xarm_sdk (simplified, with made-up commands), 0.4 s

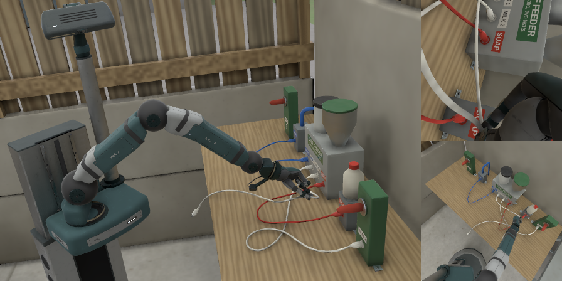R 523 583 959, 75 12 -65, -15 99 0, 0, tips 15 38 126, 16 54 126, 6 45 63. Base. Camera 1270 -462 1780, -69 59 -42, 68 72 -11
arm.set_servo_cartesian([523.2, 582.9, 958.7, -180.0, 49.8, -171.3])
arm.set_gripper_position(0)
arm.move_thumb(15.3, 37.7, 125.6)
arm.move_index(16.1, 54.0, 126.3)
arm.move_middle(6.5, 45.1, 62.6)
base.move(0.0, 0.0, 0.0)

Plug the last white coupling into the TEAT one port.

arm.set_servo_cartesian([522.4, 575.4, 901.8, -180.0, 49.8, -171.5])
arm.move_thumb(19.1, 71.0, 109.8)
arm.move_index(23.0, 21.9, 109.5)
arm.move_middle(6.5, 45.2, 62.5)
